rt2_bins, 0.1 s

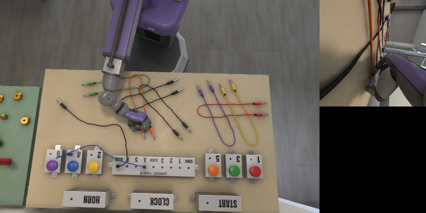R 616 260 3, 65 46 -60, -58 81 0, 0, tips 18 35 103, 19 58 103, 7 35 84, -8 31 76, -18 32 68. Base. Camera 718 388 1120, -21 -9 -97, -38 92 0

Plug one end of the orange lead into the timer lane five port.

0 128 128 129 128 128 128 255 128 130 128 128 127 128 128 127 126 128 128 127 129 128 126 128 128 128
